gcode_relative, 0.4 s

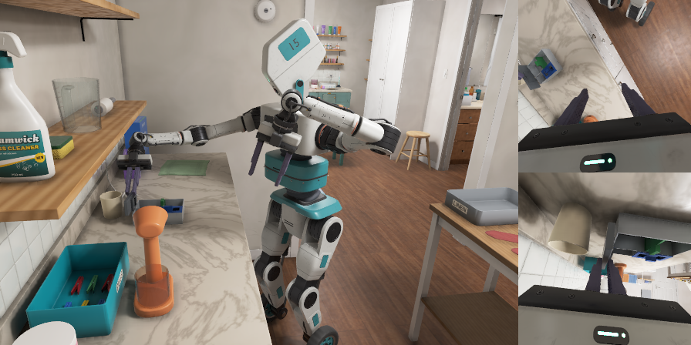R 718 -202 106, 44 71 -55, -85 53 0, 13. L 444 264 249, 17 -24 -96, -54 79 -29, 80. Base. Camera 1162 1110 666, -60 -73 -34, -78 63 2

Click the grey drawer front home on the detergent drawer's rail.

T1 G91 G1 X2.7 Y2.6 Z-4.4 A-3.6 B1.9 C0.7 S0.0
